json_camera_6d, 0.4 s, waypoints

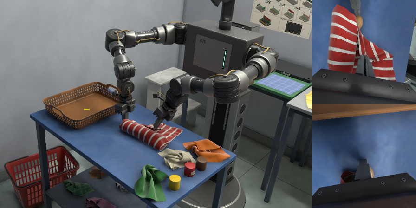R -157 95 1806, -4 89 45, 55 -36 76, 0. L 3 104 1735, -44 69 57, 67 -17 72, 2. Base. Camera 947, 7 -88 -47
{"right": {"position": [-0.157, 0.095, 1.806], "rotation": [-0.837, -0.276, 0.473, 0.546, -0.359, 0.757], "gripper": 0.000}, "left": {"position": [0.003, 0.104, 1.735], "rotation": [-0.598, -0.701, 0.388, 0.671, -0.173, 0.721], "gripper": 0.002}, "base": [0.000, 0.000, 0.000]}

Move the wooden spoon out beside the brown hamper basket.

{"right": {"position": [-0.157, 0.089, 1.804], "rotation": [-0.835, -0.243, 0.494, 0.550, -0.357, 0.755], "gripper": 0.040}, "left": {"position": [0.003, 0.104, 1.735], "rotation": [-0.602, -0.698, 0.388, 0.671, -0.179, 0.720], "gripper": 0.000}, "base": [0.000, 0.000, 0.000]}
